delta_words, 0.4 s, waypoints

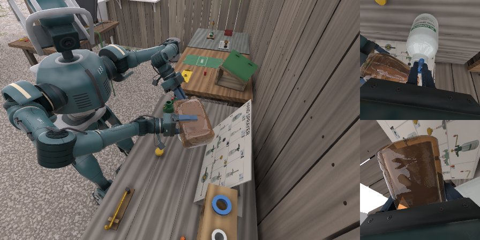R 68 521 540, 99 4 13, -7 96 25, 90. L 33 511 699, 53 79 -30, 49 1 87, 11. Base. Camera 746, 2 68 74, 100 -3 0

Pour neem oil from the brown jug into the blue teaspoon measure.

R left 1 up 3 tipright 1 close 10 L left 1 up 1 tipaway 0 close 11 B500500500
